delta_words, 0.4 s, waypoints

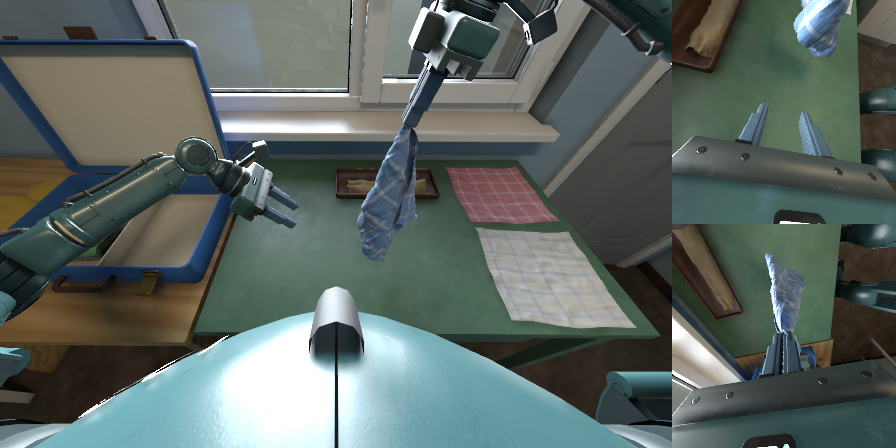R 114 169 355, -26 97 -1, 0 -1 -100, 2. L -100 394 364, 71 71 0, 1 0 -100, 44. Base. Head 0 50. Camera 1265, 0 76 65, 100 0 0

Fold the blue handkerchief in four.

R right 0 tipright 1 close 2 L right 0 B500500500 E502500
